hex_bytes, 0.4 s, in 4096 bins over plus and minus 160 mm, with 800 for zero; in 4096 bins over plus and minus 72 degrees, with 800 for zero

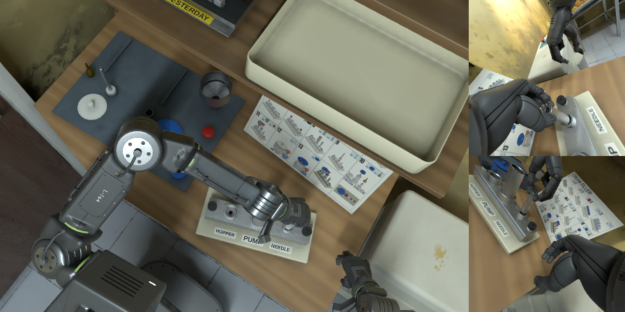R 334 1124 87, 0 100 0, -4 0 100, 33, tips 13 17 104, 20 62 105, 5 62 105, -8 34 55, -18 32 50. L 205 1093 209, 1 100 0, -100 1 -1, 11, tips 12 -27 104, 20 -51 105, 5 -51 104, -9 -36 47, -18 -35 43. Base. Camera 1251, 5 94 33, 100 -5 0

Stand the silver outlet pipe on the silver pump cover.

8008008008008008009758008008008008008008008008008008008008008008007FA7FD8AF807804801FFF800800800800800800800800800800800800800800800800800800
